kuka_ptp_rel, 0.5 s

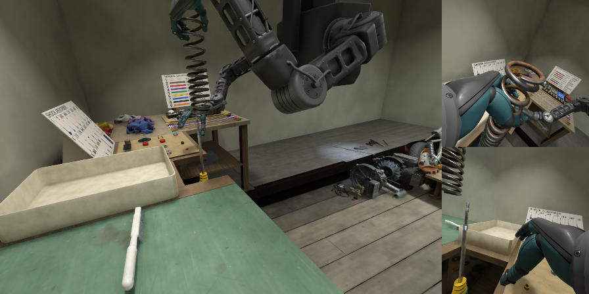R joints 42 72 -79 127 -31 -32 125, 490 -171 937, 43 50 -75, 87 0 50, 92, tips 15 -6 124, 21 101 125, 4 101 125, -12 101 121. L joints 61 14 -14 95 86 -100 42, 494 42 1303, -51 -62 -60, -79 62 3, 42, tips 15 -18 123, 21 -73 124, 4 -78 125, -13 -70 120. Torso joints 374. Base. Camera 697 738 1182, -33 -88 -35, -93 37 -7

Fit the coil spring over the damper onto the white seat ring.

R: GRIP(92.0)
L: PTP_REL {A1 6.91, A2 -1.22, A3 -10.81, A4 -6.00, A5 6.05, A6 7.02, A7 -1.24}
L: GRIP(27.1)
